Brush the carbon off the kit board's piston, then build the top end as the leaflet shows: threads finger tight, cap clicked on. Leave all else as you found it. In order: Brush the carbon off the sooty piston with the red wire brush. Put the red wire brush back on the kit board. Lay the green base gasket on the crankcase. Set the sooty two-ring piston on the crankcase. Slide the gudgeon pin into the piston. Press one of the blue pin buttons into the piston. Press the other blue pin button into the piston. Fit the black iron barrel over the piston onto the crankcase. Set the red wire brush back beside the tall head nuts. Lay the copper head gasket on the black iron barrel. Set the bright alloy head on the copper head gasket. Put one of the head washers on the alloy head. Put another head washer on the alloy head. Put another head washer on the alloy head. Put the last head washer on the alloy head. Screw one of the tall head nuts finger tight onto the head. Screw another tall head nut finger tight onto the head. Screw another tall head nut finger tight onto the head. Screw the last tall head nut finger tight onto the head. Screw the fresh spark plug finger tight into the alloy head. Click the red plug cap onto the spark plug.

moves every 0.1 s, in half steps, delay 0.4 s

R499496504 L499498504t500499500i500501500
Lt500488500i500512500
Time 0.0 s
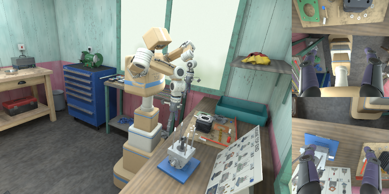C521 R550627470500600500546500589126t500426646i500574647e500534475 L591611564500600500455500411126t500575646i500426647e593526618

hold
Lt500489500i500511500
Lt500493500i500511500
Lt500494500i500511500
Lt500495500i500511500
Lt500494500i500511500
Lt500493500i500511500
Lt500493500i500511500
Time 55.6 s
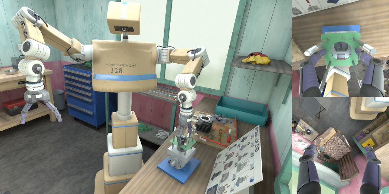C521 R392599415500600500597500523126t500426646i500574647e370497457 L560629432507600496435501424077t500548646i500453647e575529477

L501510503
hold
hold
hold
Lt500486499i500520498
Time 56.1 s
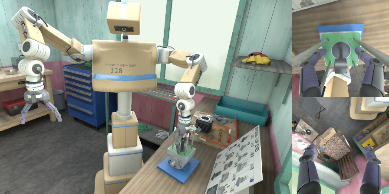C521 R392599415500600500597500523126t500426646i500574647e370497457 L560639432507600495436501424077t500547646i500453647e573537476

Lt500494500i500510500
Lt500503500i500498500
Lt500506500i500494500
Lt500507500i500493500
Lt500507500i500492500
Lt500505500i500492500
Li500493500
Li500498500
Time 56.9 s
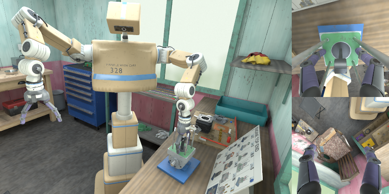C521 R392599415500600500597500523126t500426646i500574647e370498457 L560639432507600495436501424081t500550646i500452647e573537476

Li500502500
L501484504t500496500i500501500
L501462504t500491500i500507500
L501436503t500489500i500509501
L501412503t500491500i500510501
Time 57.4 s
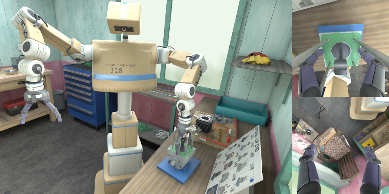C521 R392599415500600500597500523126t500426646i500574647e370497457 L560639432507600495435501424096t500557646i500444647e573537476

L501396504t500501500i500504500
L501390504t500503500i500503499
L511398510500494500500t500502500
L529412521499484502500t500497500
L544442532497476501500t500493500i500511499
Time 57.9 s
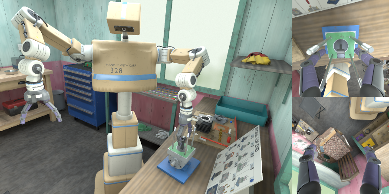C521 R392599415500600500597500523126t500426646i500574647e370497457 L560624432507600495435501424075t500546646i500453647e575528478

L557474543495468502500t500485499i500522497
L560496547495462502500t500499500i500498500
L559502548495462502500t500504500
L557502550495462502500
L554502551494462504500
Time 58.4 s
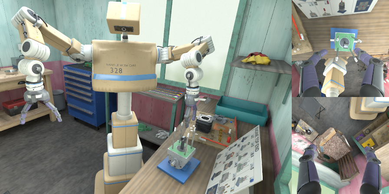C521 R392599415500600500597500523126t500426646i500574647e370497457 L566602437507600493446498416068t500544646i500460646e582514486

L554504553494462504500t500501500e544508556
L551506554494464504500
L545510552494464504500
L545514552495462502500
L543516551494464504500
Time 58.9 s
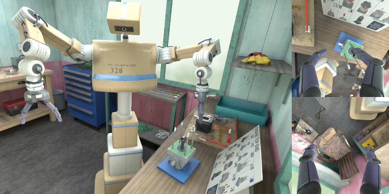C521 R392599415500600500597500523126t500426646i500574647e370497457 L582603449507599490480492402073t500546646i500455646e598516500

L541516553494464504500
L538516554494462504500
L538516554494462504500
L536516553494464506500
L535516552494464506500
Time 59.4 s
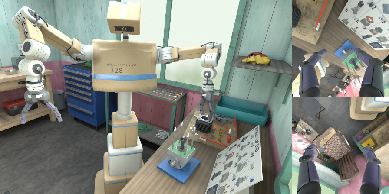C521 R393599415500600500597500523126t500426646i500574647e370497457 L595607463506599487515486402074t500546646i500455646e608521518

L535516552494462506500
L534516554496462505500
L532516554495464507500
L531516551494464506500
L530518553494462506500
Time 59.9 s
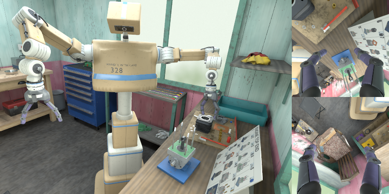C521 R393599415500600500597500523126t500426646i500574647e370497457 L605612477506598483549482415074t500546646i500455646e613530536

L528518552494462506500
L528516552494464506500
L528516552495464507500e485514556
L528514552495464507500e484506545
L528516554495464509500e481508548
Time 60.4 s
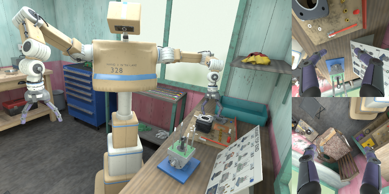C521 R393599415500600500597500523126t500426646i500574647e370497457 L615618491506598480577482439074t500546646i500455646e613539555

L528516552493464508500e479512548
L527516556493464508500e475518546
L525514555493464508500
L525516555495462509500
L523518555495464509500
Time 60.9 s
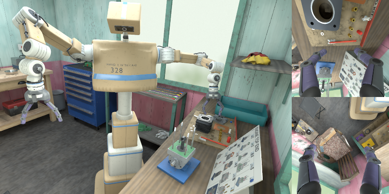C521 R393599415500600500597500523126t500426646i500574647e371498457 L623623505506597477594487470074t500546646i500455646e608543570

L522516557495464509500
L524516559495464509500
L521516560495464509500
L519516560493464508500e474520527
L519516562492464510500
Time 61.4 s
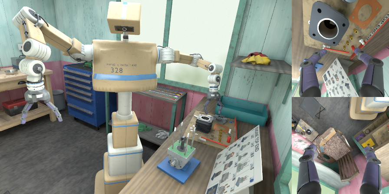C521 R393599415500600500597500523126t500426646i500574647e371498457 L630628520506596473600495504074t500546646i500455646e601547582

L518516564494464511500
L517516565494464511500
L514520562495466509500
L511526559495468509500
L507532545497476508500
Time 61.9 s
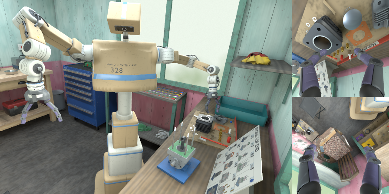C521 R393599415500600500597500523126t500426646i500574647e371498457 L637633536507595470592505538074t500546646i500455646e594551590

L504536525499488504500
L501528509500496500500
hold
hold
hold
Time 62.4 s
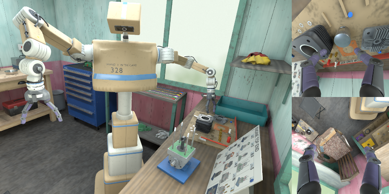C521 R393599415500600500597500523126t500426646i500574647e371498457 L640641550507594468578515561074t500546646i500455646e590554593

hold
L497498501
L496498499e498508499
L494496498
hold
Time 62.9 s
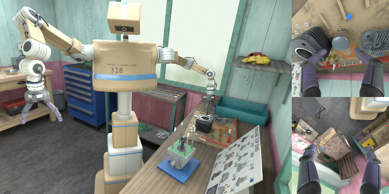C521 R393599415500600500597500523126t500426646i500574647e371498457 L640644551507594468577515562074t500546646i500455646e590555592

hold
hold
L499474502500502500500
L497456501503508499500
L496464501506520496500
L498478499507528492500
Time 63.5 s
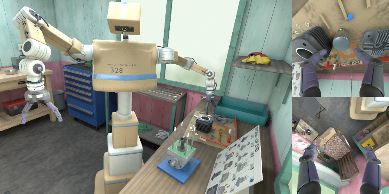C521 R393599415500600500597500523126t500426646i500574647e371498457 L640644550508594468577515562074t500546646i500455646e589556592

L499490497509534493500
L498496499511534493500
L500500500511534493500
L497502501509536493500e517490487
L497504501508536494500
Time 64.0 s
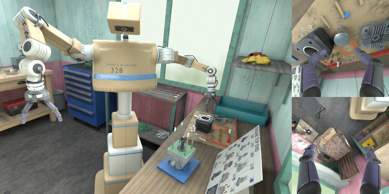C521 R393599415500600500597500523126t500426646i500574647e371498457 L640637550507595470585510551074t500546646i500455646e591551593

L497504501510536495500
L498504499510538495500
L499502497508536494500
L498502499508534494500e511498487
L496504501510536495500
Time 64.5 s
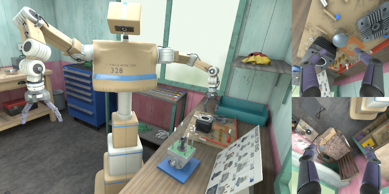C521 R393599415500600500597500523126t500426646i500574647e371498457 L640638550504597477598501521074t500546646i500455646e595547590

L497504501510536495500
L498502499508536496500
L498502499509536499500
L498504499509536499500
L498504499509536499500
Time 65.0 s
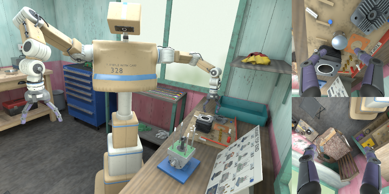C521 R393599415500600500597500523126t500426646i500574647e371498457 L640640550502599486599496486074t500546646i500455646e599545585

L497502501509536499500
L497502501509534499500
L498502499506530500500
L497502501504522499500
L497500501503516499500
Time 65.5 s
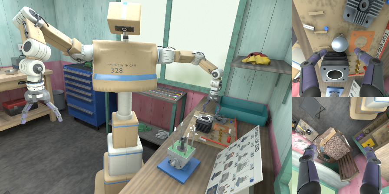C521 R393599415500600500597500523126t500426646i500574647e371498457 L640642550500600494588497453074t500546646i500455646e603542579

L497498501503508499500
hold
L497496501500500500500
hold
L497500501
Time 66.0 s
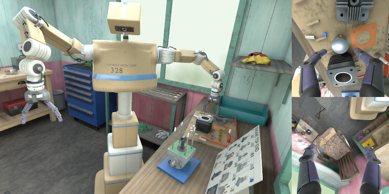C521 R393599415500600500597500523126t500426646i500574647e371498457 L640643550499600499574500432074t500546646i500455646e605540575

L497512501
L497526501e505512487
L497532501
L497530501499500497500
L497524501
L497518503e509498482
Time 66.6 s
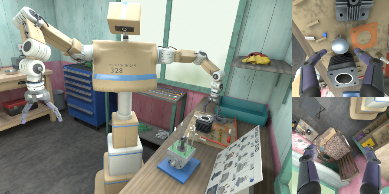C521 R393599415500600500597500523126t500426646i500574647e371498457 L640645550499600500573501432074t500546646i500455646e606540574

L497508501
hold
L497496501
Lt500495500i500505500
hold
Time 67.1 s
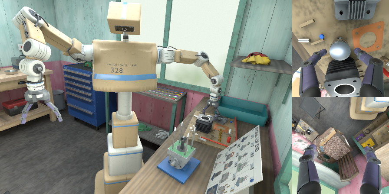C521 R393599415500600500597500523126t500426646i500574647e371498457 L640653549500600500573500432074t500546646i500455646e608542570

Lt500495500i500505500
Lt500495500i500505500
Lt500495500i500505500
Lt500495500i500505500
Lt500495500i500505500
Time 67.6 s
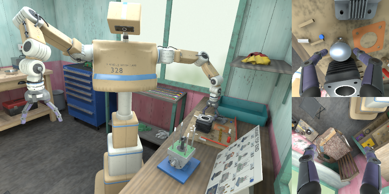C521 R393599415500600500597500523126t500426646i500574647e371498457 L640653550500600500573500432066t500542646i500459646e608542570

Lt500495500i500505500
Lt500500499i500501500
Lt500492498i500512498
Lt500484496i500525494
Lt500477494i500533490
hold
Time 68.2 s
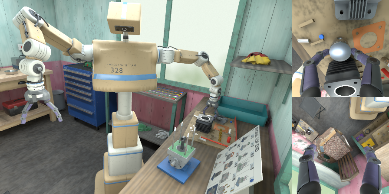C521 R393599415500600500597500523126t500426646i500574647e371498457 L640654550500600500573500432052t500535645i500466646e608542570

L497490501t500476493i500533489
L497482501
L497476501
L497474501t500477494e501486504
L497480501e503486499
Le500498500
L497496501
hold
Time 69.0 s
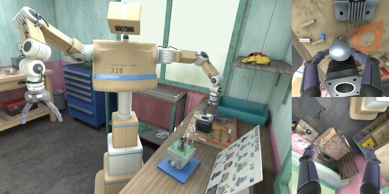C521 R393599415500600500597500523126t500426646i500574647e371498457 L640651550500600500573500432050t500533645i500467646e607541571

hold
hold
L491480507500498500500
L484462516500494500500
L470452532500490500500
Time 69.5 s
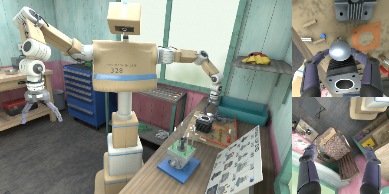C521 R393599415500600500597500523126t500426646i500574647e371498457 L640649550500600500573500432050t500533646i500467646e607540572

L459446545500484500500
L454442552499480502500
L450438557499480502500
L448438556499480502500e443474560
L449440554500480500500
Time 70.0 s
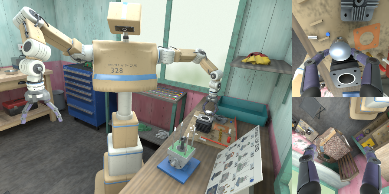C521 R393599415500600500597500523126t500426646i500574647e371498457 L637643553500600500576500435050t500533646i500467646e603537579

L453446549500480500500
L459452543499484502500
L470462532499488502500
L479472524501492503500
L488486515501496503500
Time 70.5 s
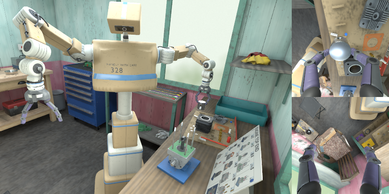C521 R393599415500600500597500523126t500426646i500574647e371498457 L624627567500600500587499450050t500533646i500467646e588530597

hold
hold
hold
hold
hold
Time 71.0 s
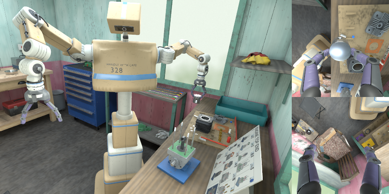C521 R393599415500600500597500523126t500426646i500574647e371498456 L617619575499600500591501459050t500533646i500467646e579524602

B503497500
B511489500
B521479500
L492492493501500498500 B531471500
B538464500
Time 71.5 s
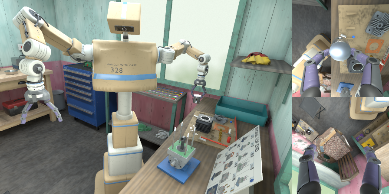C521 R393599415500600500597500523126t500426646i500574647e371498457 L617619575499600500591501459050t500533646i500467646e579524602

B539462500
L502498501 B538462500
B533468500
B524477500
B514487500
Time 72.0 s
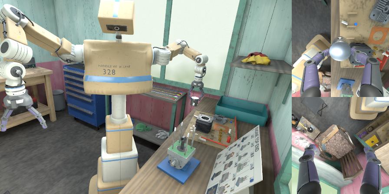C521 R382600397500600500597500523126t500426646i500574647e362498441 L606619557500600500591500459050t500533646i500467646e570524588

hold
hold
hold
hold
hold
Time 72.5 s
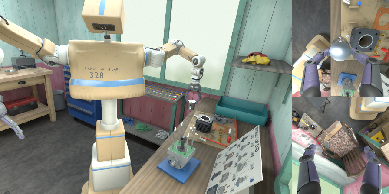C521 R372600381500600500597500523126t500426646i500574647e351497423 L596618541500600500591500459050t500533646i500467646e559524569

hold
hold
hold
L505490480500502500500
L511482455e533482473
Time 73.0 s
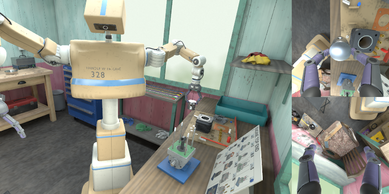C521 R373599381500600500597500523126t500426646i500574647e351498423 L597619542500600500591500459050t500533646i500467646e559524569

L518476432500504500500e546476461
L520472414500506500500
L516468402500508500500e555486445
L511468402500506500500e553482440
L504466398498506499500e549474432
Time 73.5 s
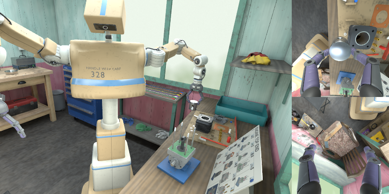C521 R373599382500600500597500523126t500426646i500574647e351498423 L599617535500600500591501458050t500533646i500467646e563522566

L497466399499506497500e544474430
L487466398500508500500e541478425
L485466399500508500500e535480425
L478466399498506499500e531486424
L471466401498506499500e527490425
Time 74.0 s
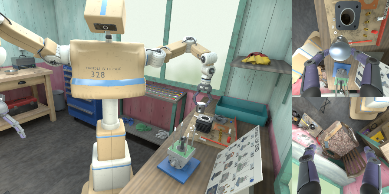C521 R373599381500600500597500523126t500426646i500574647e351497423 L603609508500600500588500452050t500533646i500467646e577517551

L466466399498508499500e523488417
L464466405498506499500e511472415
L457464404497506501500e498456408
L452466409497508501500e488452409
L445468411498508499500
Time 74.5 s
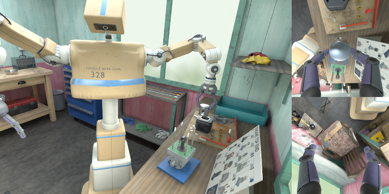C521 R373599381500600500597500523126t500426646i500574647e351497423 L598601480500600501585500447050t500533646i500467646e586512530

L438470412498508499500
L430478416497508501500
L426488421497508501500
L421492423498508499500
L418494427498508499500e468500417
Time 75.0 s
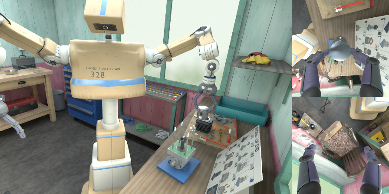C521 R373599381500600500597500523126t500426646i500574647e351497423 L585593454501600502581500442050t500533646i500467646e585502506

L418494437497506501500e478516429
L427496449497506501500e480518438
L449498465e483518452
L467502480e489514466
L484502492
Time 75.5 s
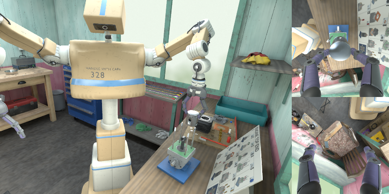C521 R373599381500600500597500523126t500426646i500574647e351497423 L564592433501600502577500436050t500533646i500467646e576496482

L494500498
hold
L499496502500502500500
hold
hold
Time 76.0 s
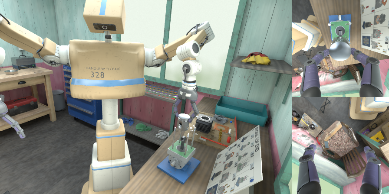C521 R373599381500600500597500523126t500426646i500574647e351497423 L553593426501600501576500435050t500533646i500467646e572499472

L501496503
hold
L509496512500498500500
L522498527498496499500
L528508535498496499500
L522524529
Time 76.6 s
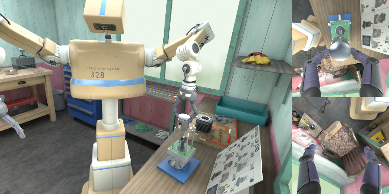C521 R373599381500600500597500523126t500426646i500574647e351497423 L553593426501600501575500434050t500533646i500467646e572499471

L513538517500498500500
L506548506
L499548502
L499544504
L499526504
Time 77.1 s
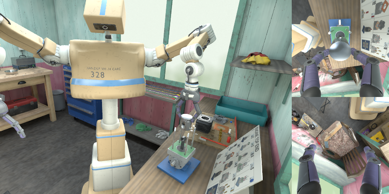C521 R373599381500600500597500523126t500426646i500574647e351497423 L558595431501600501577500436050t500533646i500467646e577501476

L499510504
hold
hold
hold
hold
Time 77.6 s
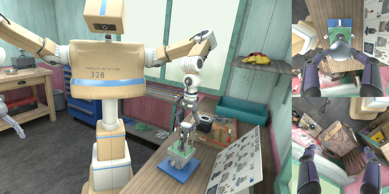C521 R373599381500600500597500523126t500426646i500574647e351497423 L558608432501600501577500436050t500533646i500467646e578507473

hold
L501496503
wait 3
L499506504
L497514503
L497520503
L497526501
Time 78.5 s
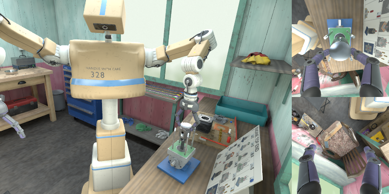C521 R373599381500600500597500523126t500426646i500574647e351497423 L559608432501600501577500436050t500533646i500467646e578507473

L499532502
L501534504
L501530504
L499522502
L499508502
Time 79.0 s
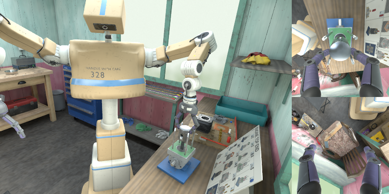C521 R373599381500600500597500523126t500426646i500574647e351497423 L558613432501600501577500436050t500533646i500467646e578510471

hold
hold
L499500504t500483496i500526493
Lt500494499i500509498
Lt500501500i500499500
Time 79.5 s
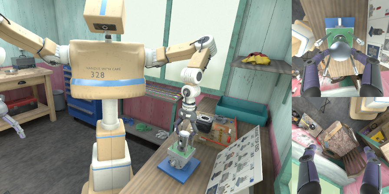C521 R373599381500600500597500523126t500426646i500574647e351497423 L558620432501600501577500436050t500533646i500467646e578514468

L501498503t500503500i500497500
Lt500505500i500495500
Lt500506500i500495500
Li500495500
Lt500502500i500498500
L499494502
L499478502
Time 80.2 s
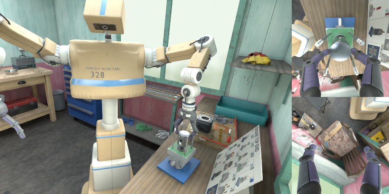C521 R373599381500600500597500523126t500426646i500574647e351497423 L558620432501600501577500436056t500536646i500463646e578514468

L499458502t500494500i500506500e500484511
L499436504t500488500i500512500
L504424508502498501500t500488500i500512500
L523430525502488501500t500488500i500512500
L545444546500478500500t500499500i500501500
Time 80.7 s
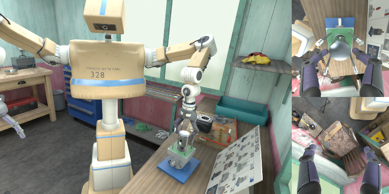C521 R373599381500600500597500523126t500426646i500574647e351497423 L558619432501600501577500436064t500541646i500460646e578513469

L560464559500472500500t500494499i500510498
L566476566500470500500t500496500i500504500
L570482567500468500500t500496500
L568484566500468500500i500501500e518508576
L561484562502470501500t500490497i500515496e507496566
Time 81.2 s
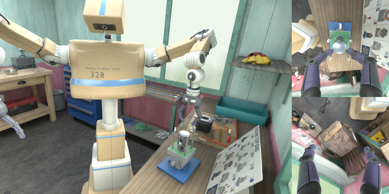C521 R373599381500600500597500523126t500426646i500574647e351497423 L563602436501600500582500443037t500526646i500473646e582506481

L551484554503474499500t500499500i500501500e499490551
L539488539501480498500t500494498i500508498e494488534
L528490529501486498500t500505502i500494503e493486521
L513494517i500496502e495488507
L504496508i500495502
